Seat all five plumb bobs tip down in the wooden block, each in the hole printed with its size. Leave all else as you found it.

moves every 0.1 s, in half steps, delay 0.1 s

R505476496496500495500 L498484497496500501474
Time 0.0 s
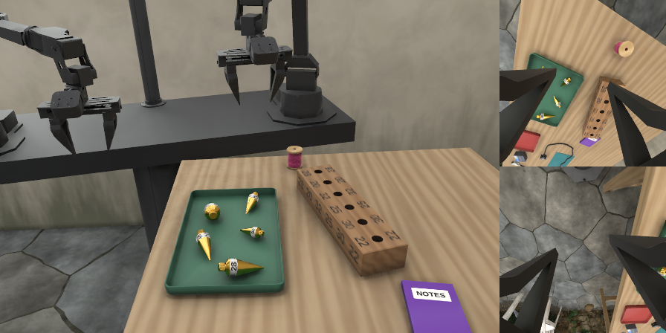C527 R411583435498600501598502519066 L499566452501600502598499518066

L499492493494502502500
L499502486492508503500
L497520470485518504500
L497540454479530506500
L498566436474540505500
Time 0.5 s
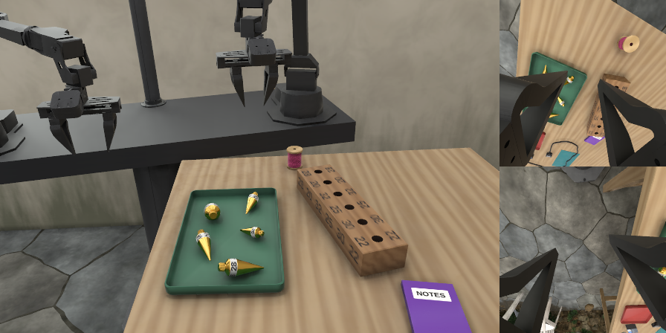C527 R411583435498600501598502519066 L498568450500600498599501513040

L500588419470548503500
L502602412467552500500
L501604413466552499500
L498592423468548497500
L498574436472538497500
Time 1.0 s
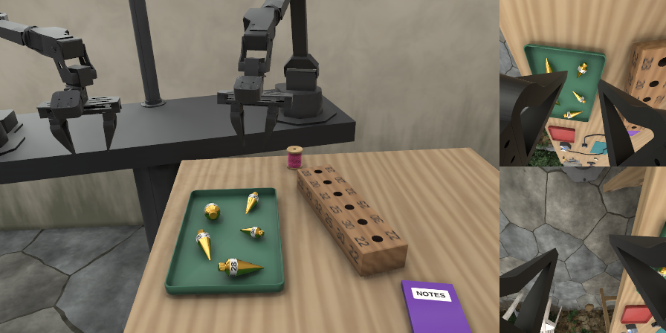C527 R411583435498600501598502519066 L497587435494598480597501477040

L499554453479526499500
L501538469487514500500
L502522483
hold
hold
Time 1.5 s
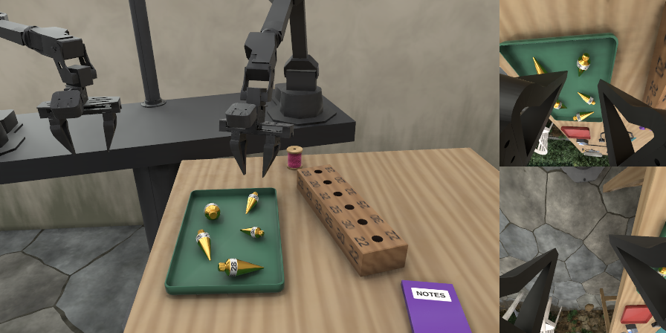C527 R411583435498600501598502519066 L496598429492596472593497463040

L504494495
hold
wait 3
L497496487496502501500
L491506482
L490528480
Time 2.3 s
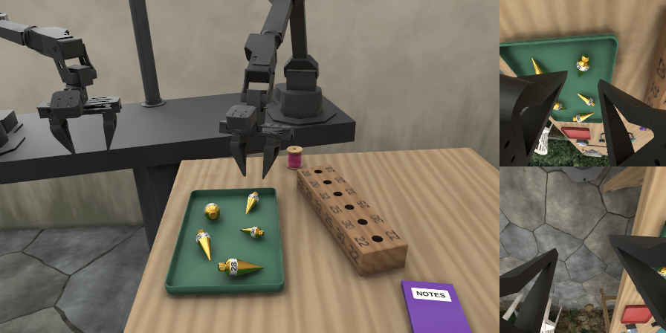C527 R411583435498600501598502519066 L496598429492596472593497463040

L488544479494502499500
L489548483496502498500
L490546487497502500500
L490532490
L491518492
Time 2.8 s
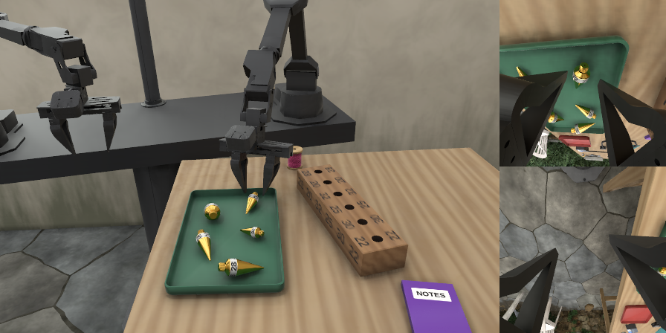C527 R411583435498600501598502519066 L495609427493596473592496462040

L491506492
hold
hold
hold
L492488496497502502460
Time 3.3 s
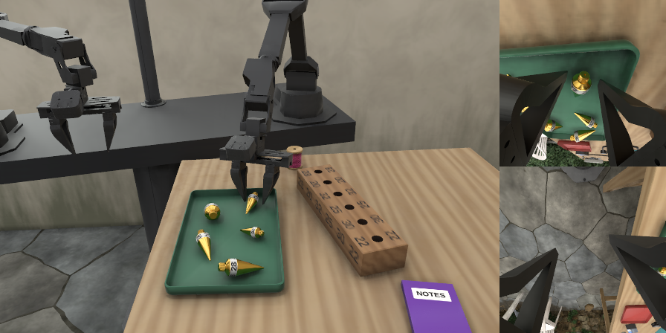C527 R411583435498600501598502519066 L495612426493596473592496462040

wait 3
L495488494
hold
hold
L493454488493500501500
L494424482488502501500
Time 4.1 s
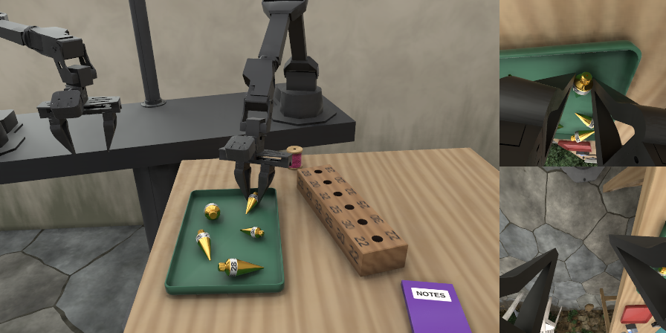C527 R411583435498600501598502519066 L495613427492596473592497462021

L500406474488508497500
L510400461483520491500
L531418445480538475500
L555438434479554460500
L574446419478566446500
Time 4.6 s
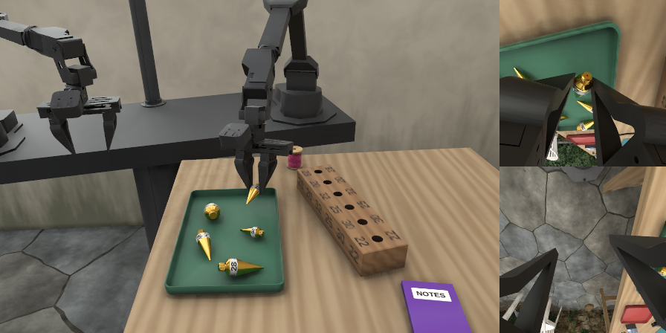C527 R411583435498600501598502519066 L497605424497596471586487450021

L585452411481572436500
L590452404486574430500
L593444397488572426500
L596438392489570425500
L601434389491566421500
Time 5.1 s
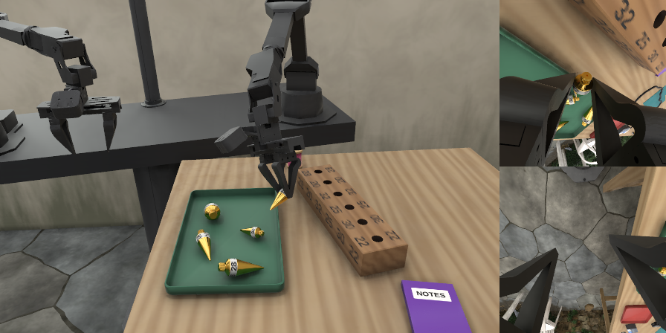C527 R411583435498600501598502519066 L512599409520589459537454419021

L603430392497562418500
L604424396500558416500
L602422403505554412500
L598420411508552410500
L594420422513548409500
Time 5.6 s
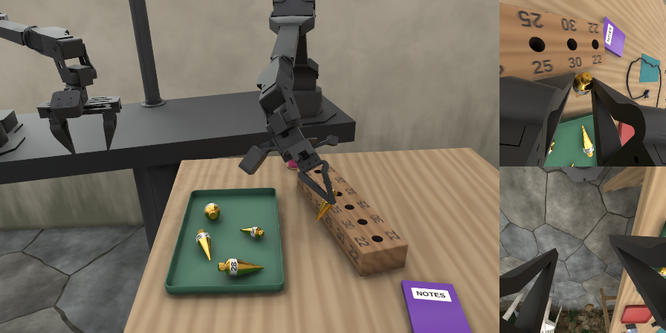C527 R411583435498600501598502519066 L531591390545572447471455415021

L588420434517542411500
L577430445517534421500
L564444455514526433500
L542472470508516455500
L525492480503510475500
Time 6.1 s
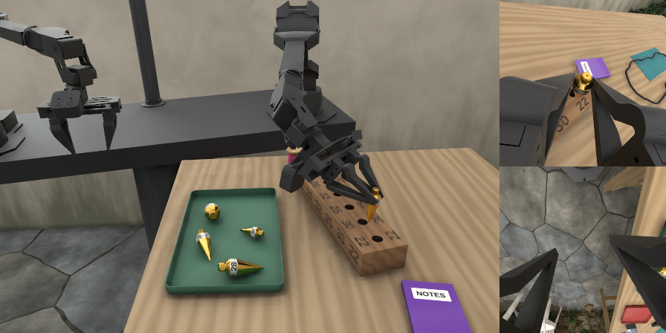C527 R411583435498600501598502519066 L545584380563550440434494425021

L513494490
L507486492
hold
hold
hold
hold
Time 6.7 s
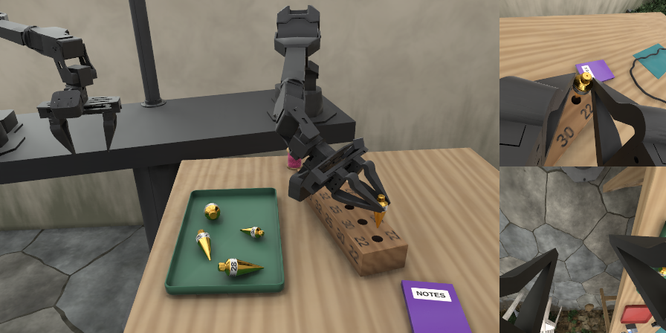C527 R411583435498600501598502519066 L546586378564547439431500427021

hold
L505490494494500499500
L505504494493500498500
L505524494490500497500
L505540494
L502540493
L502532493
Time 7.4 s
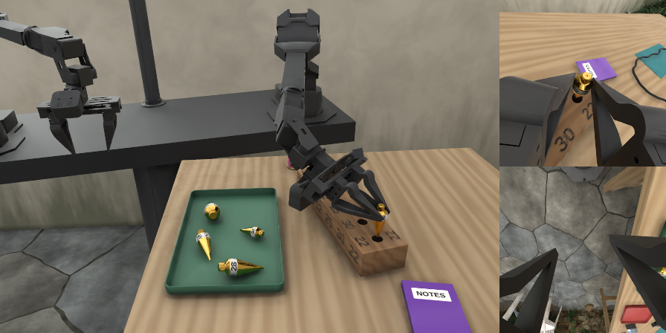C527 R411583435498600501598502519066 L546592378565545439432498427021

L501516492
L499504493
L502498496
hold
hold
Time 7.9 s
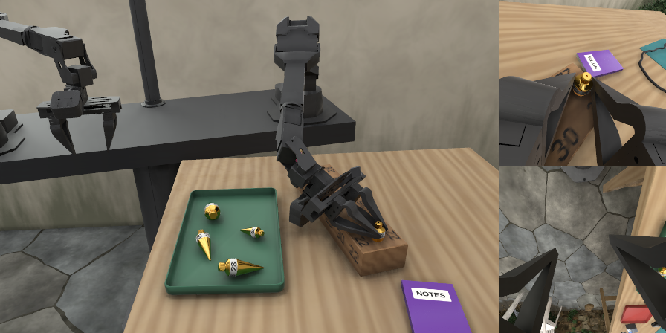C527 R411583435498600501598502519066 L546599378564544438431499428021

L503490498497500500519
hold
hold
L504482495
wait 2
L493456501493500501500
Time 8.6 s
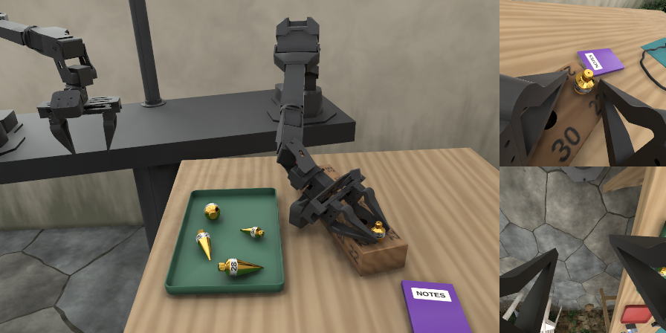C527 R411583435498600501598502519066 L546600378564545438431499428040

L482430506490498503500
L468408517486494511500
L456388522477488523487
L450392521464476541500
L455408520453462557500
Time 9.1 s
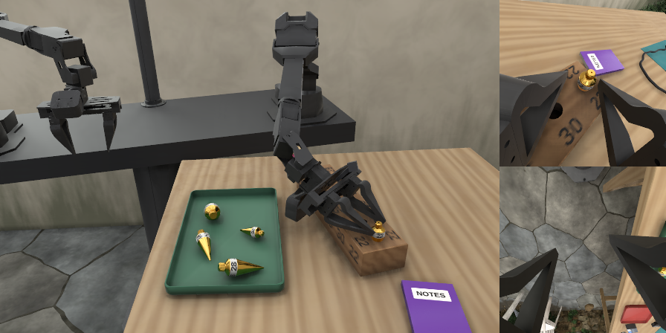C527 R411583435498600501598502519066 L544596381565546439433495426040

L462430520447448569500
L468442517447442575500
L467444513448438576500
L463442511448438576500
L457442510451436577500
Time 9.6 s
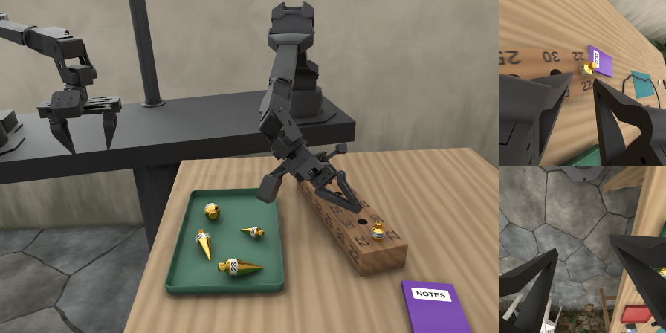C527 R411583435498600501598502519066 L538592386562558447473452416027

L452444510451434577500
L449446509452432575500
L445448507455432573500
L442450507460430572500
L441452505463428572500
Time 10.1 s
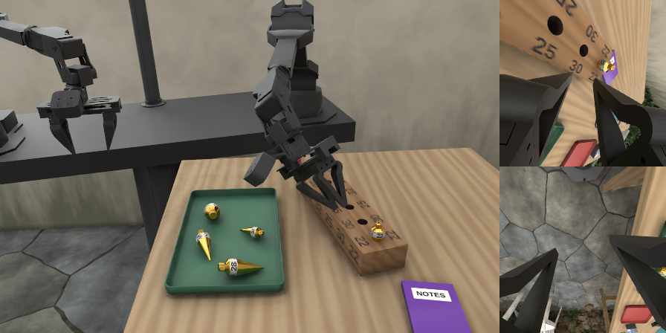C527 R411583435498600501598502519066 L531593391551575458540436435027

L438454505465426573500
L438458505470424572500
L440462504477422571500
L441468505481420570500
L444478506487418568500
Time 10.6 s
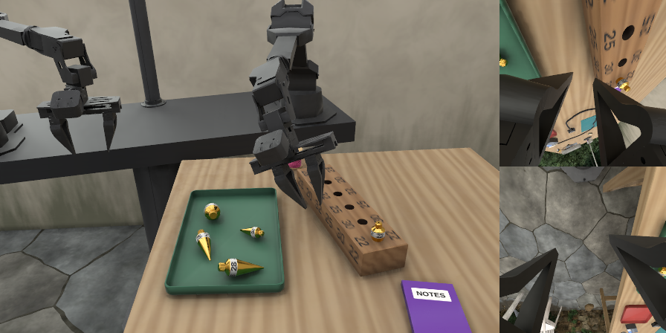C527 R411583435498600501598502519066 L520594394532589467590460480027

L449492507494416568500
L451496505500414566500
L451496502505414565500
L450492504510418561500
L450492501511422557500
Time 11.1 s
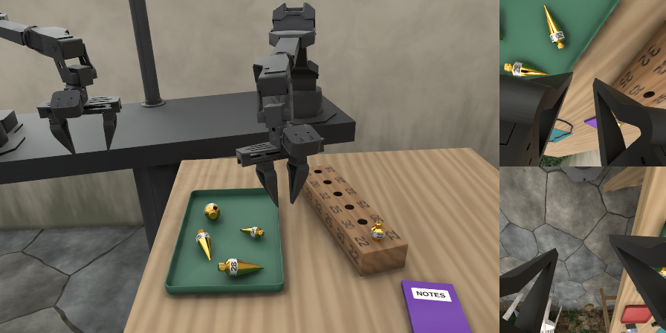C527 R411583435498600501598502519066 L509596397506597478593503537027

L454494500512434549500
L459500496512448539500
L469508493507468525500
L477510490
L486504488
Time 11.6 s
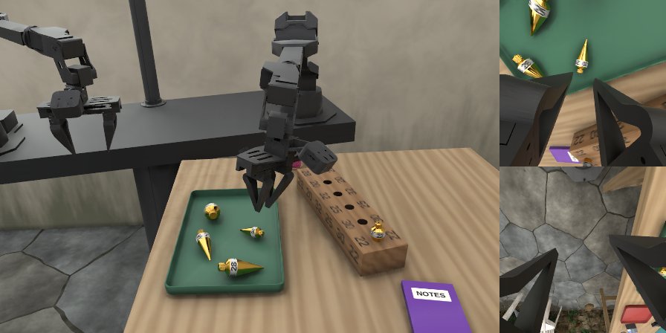C527 R411583435498600501598502519066 L500600399485598487565520574027

hold
L493484491495498504500
hold
hold
hold
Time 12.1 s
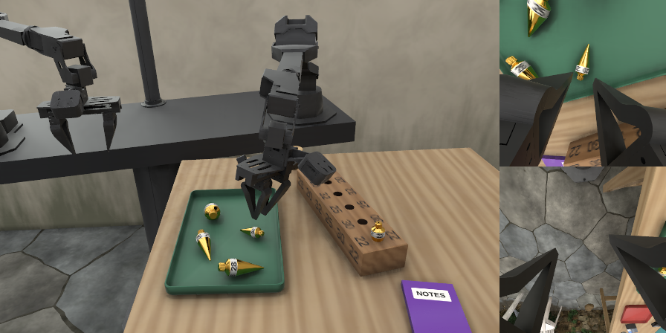C527 R411583435498600501598502519066 L499603399483598488562520576027

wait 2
L493488485493500501500
L490502480493502501500
L487516477
L484522479
L484518482
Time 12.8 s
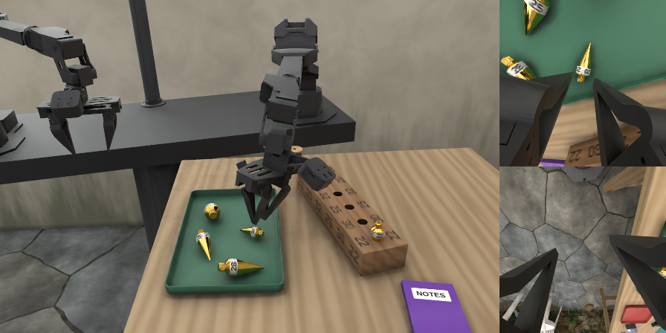C527 R411583435498600501598502519066 L499606398483598488562520576027

L483508485
hold
L487484487
hold
hold
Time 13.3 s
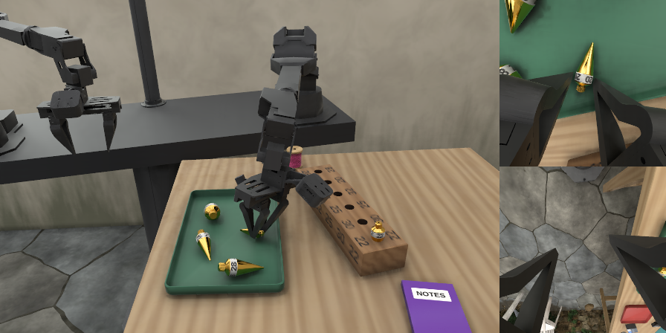C527 R411583435498600501598502519066 L498612397483598488562520576027

L489476489493504501473
hold
hold
L490476490
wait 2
L491442489491502502500
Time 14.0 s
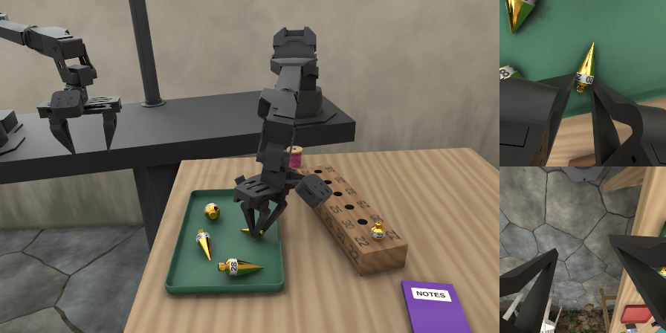C527 R411583435498600501598502519066 L498613397483598488563520575019

L495412486488500501500
L502398496491496495500
L514390505493490488500
L534394524499478470500
L553406545506466452500
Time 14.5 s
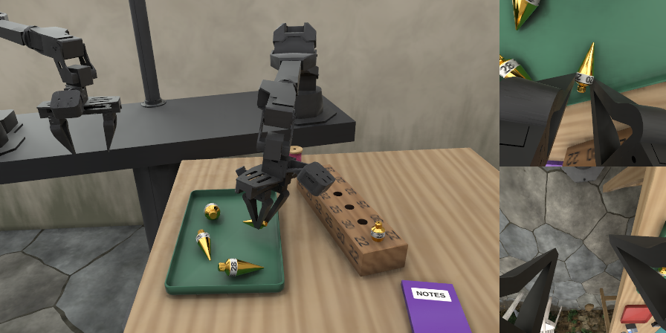C527 R411583435498600501598502519066 L500607398488599489561516578019

L572412566508456435500
L583408574505450422500
L589398578499446417500
L590394577492446412500
L588392574486448410500
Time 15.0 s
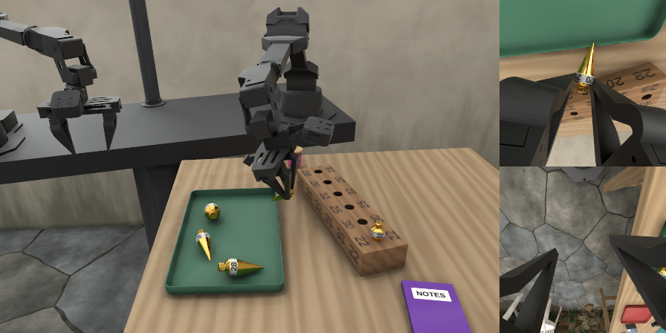C527 R411583435498600501598502519066 L516598412536593502531486594019

L583394567479452408500
L575404558475458406500
L565418548472464405500
L549434537474472414500
L537458527478480426500
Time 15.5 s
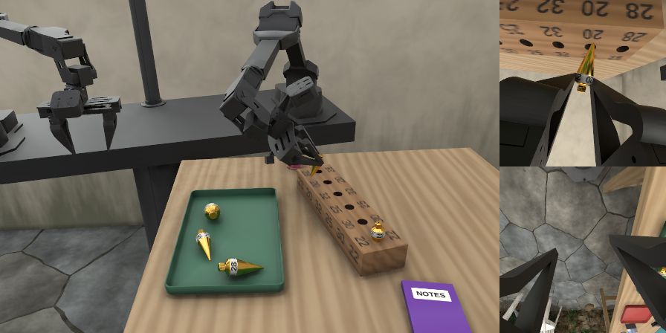C527 R411583435498600501598502519066 L532585425582556513491491599019

L518488516486490450500
L506504508
L498504501
hold
hold
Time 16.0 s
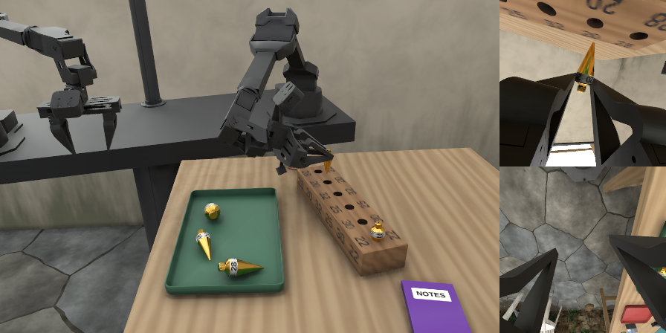C527 R411583435498600501598502519066 L536586428593534516483501599019

hold
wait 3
L498496497
L499510496
L501530494493502498500
L501544494
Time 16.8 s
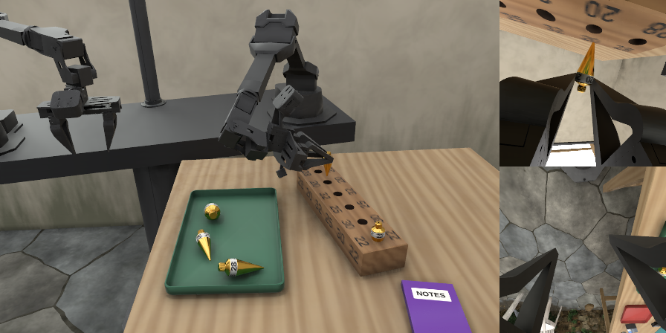C527 R411583435498600501598502519066 L536588428593533515483502599019

L499544496
L499536496496500501500
L498522494494500502500
L497512492
hold
